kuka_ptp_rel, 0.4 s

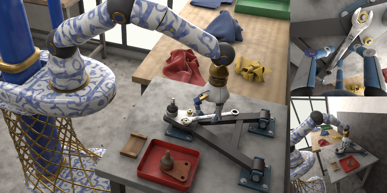R joints 13 49 25 75 -22 61 -105, 625 18 73, 0 -1 -100, -51 86 -1, 43, tips 0 -21 145, 27 20 147, -28 22 147. Torso joints 520. Base. Camera 692 -812 801, -28 73 -62, 93 36 0

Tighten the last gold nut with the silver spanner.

PTP_REL {A1 0.47, A2 1.58, A3 -2.74, A4 -4.00, A5 2.21, A6 1.69, A7 7.47}
GRIP(34.0)
SET_base({forward -0.1, left 0.1, turn_left 0.06})
